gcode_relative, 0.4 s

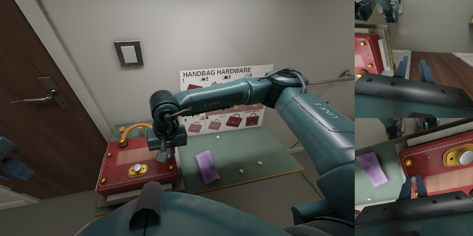R 339 -25 97, 0 0 -100, -1 100 0, 14. L 306 350 173, 0 1 -100, 16 99 1, 30. Base. Head -10 43. Camera 111 -15 481, 72 -13 -68, -18 -98 0

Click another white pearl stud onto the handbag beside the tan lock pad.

T1 G91 G1 X1.1 Y-2.2 Z2.7 A0.0 B0.0 C0.0 S28.8
